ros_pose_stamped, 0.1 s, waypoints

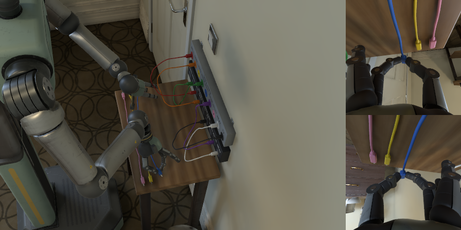R 434 -206 55, 23 -51 -83, 92 40 1, 6, tips 0 -14 143, 23 86 142, 0 10 145, -23 83 143. L 433 210 55, 23 52 -82, -92 39 -1, 6, tips 0 13 144, 23 -86 141, 0 -11 146, -23 -86 141. Base. Camera 241 -971 1551, 17 55 -82, 97 -24 4
right_pose: {position: {x: 0.4338, y: -0.2063, z: 0.0552}, orientation: {x: 0.525, y: 0.799, z: -0.157, w: 0.248}}
right_gripper: {position: 0.0061}
right_thumb: {thumb_x: 0.0000, thumb_y: -0.0137, thumb_z: 0.1434}
right_index: {index_x: 0.0230, index_y: 0.0860, index_z: 0.1416}
right_middle: {middle_x: 0.0000, middle_y: 0.0102, middle_z: 0.1454}
right_ring: {ring_x: -0.0230, ring_y: 0.0831, ring_z: 0.1432}
left_pose: {position: {x: 0.4329, y: 0.2102, z: 0.0553}, orientation: {x: -0.529, y: 0.795, z: 0.160, w: 0.250}}
left_gripper: {position: 0.0058}
left_thumb: {thumb_x: 0.0000, thumb_y: 0.0128, thumb_z: 0.1439}
left_index: {index_x: 0.0230, index_y: -0.0864, index_z: 0.1414}
left_middle: {middle_x: 0.0000, middle_y: -0.0107, middle_z: 0.1460}
left_ring: {ring_x: -0.0230, ring_y: -0.0856, ring_z: 0.1413}
base: {forward: 0.0000, left: 0.0000, turn_left: 0.000}

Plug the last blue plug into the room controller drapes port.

right_pose: {position: {x: 0.4282, y: -0.2038, z: 0.0994}, orientation: {x: 0.483, y: 0.827, z: -0.128, w: 0.256}}
right_gripper: {position: 0.0000}
right_thumb: {thumb_x: 0.0000, thumb_y: 0.0023, thumb_z: 0.1364}
right_index: {index_x: 0.0230, index_y: 0.0813, index_z: 0.1439}
right_middle: {middle_x: 0.0000, middle_y: -0.0148, middle_z: 0.1314}
right_ring: {ring_x: -0.0230, ring_y: 0.0801, ring_z: 0.1443}
left_pose: {position: {x: 0.4273, y: 0.2077, z: 0.0986}, orientation: {x: -0.488, y: 0.824, z: 0.130, w: 0.258}}
left_gripper: {position: 0.0000}
left_thumb: {thumb_x: 0.0000, thumb_y: -0.0179, thumb_z: 0.1245}
left_index: {index_x: 0.0230, index_y: -0.0850, index_z: 0.1421}
left_middle: {middle_x: 0.0000, middle_y: 0.0342, middle_z: 0.1111}
left_ring: {ring_x: -0.0230, ring_y: -0.0801, ring_z: 0.1441}
base: {forward: 0.0002, left: 0.0000, turn_left: 0.000}
